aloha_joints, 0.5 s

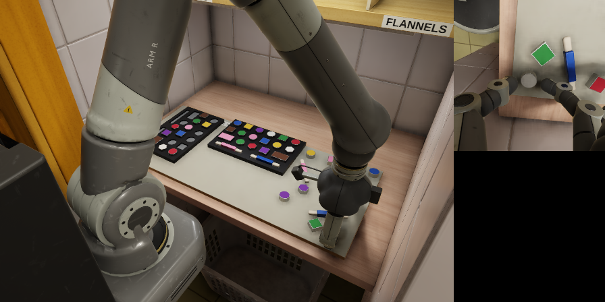R joints 11 20 -35 129 9 42 -77, 356 -276 45, 1 0 -100, 100 8 1, 33, tips 0 -29 176, 30 125 157, 0 27 178, -30 122 159. Torso joints 728. Camera -145 -361 647, 64 45 -63, 55 -83 -4
[0.200, 0.342, -0.612, 2.255, 0.161, 0.726, -1.342, 0.22, 0.000, -0.029, 0.176, 0.030, 0.125, 0.157, 0.000, 0.027, 0.178, -0.030, 0.122, 0.159, 0.728]

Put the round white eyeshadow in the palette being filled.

[0.218, 0.366, -0.593, 2.258, 0.197, 0.697, -1.358, 0.06, 0.000, -0.020, 0.176, 0.030, 0.124, 0.157, 0.000, 0.022, 0.178, -0.030, 0.125, 0.157, 0.728]
